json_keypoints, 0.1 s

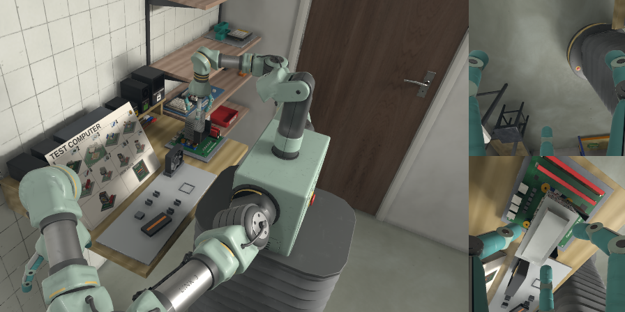R 498 -489 181, 4 -1 -100, -100 3 -4, 70, tips 0 -43 147, 37 22 147, -38 21 147. L 329 427 307, -1 0 -100, 30 -95 0, 142, tips 0 82 147, 71 -41 147, -71 -41 147. Base. Camera -89 765 1011, 24 -76 -60, -92 -38 12
{"right": {"points": [493.5, -488.0, 301.0, 543.3, -489.8, 183.0, 453.3, -487.5, 179.3], "thumb": [0.0, -43.2, 146.9], "index": [37.1, 21.6, 146.5], "middle": [-37.6, 21.0, 146.7]}, "left": {"points": [329.4, 427.2, 427.3, 353.2, 350.0, 307.2, 304.4, 504.5, 307.5], "thumb": [0.0, 82.0, 146.6], "index": [71.1, -41.1, 146.5], "middle": [-71.1, -41.0, 146.5]}, "base": [0.0, 0.0, 0.000]}

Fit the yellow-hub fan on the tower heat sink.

{"right": {"points": [493.0, -487.8, 304.3, 544.3, -489.2, 186.3, 451.1, -487.5, 182.6], "thumb": [0.0, -47.2, 146.9], "index": [40.5, 23.6, 146.5], "middle": [-40.8, 23.2, 146.7]}, "left": {"points": [329.3, 427.1, 427.4, 353.1, 349.7, 307.4, 304.3, 504.3, 307.5]}, "base": [0.0, -0.1, -0.001]}
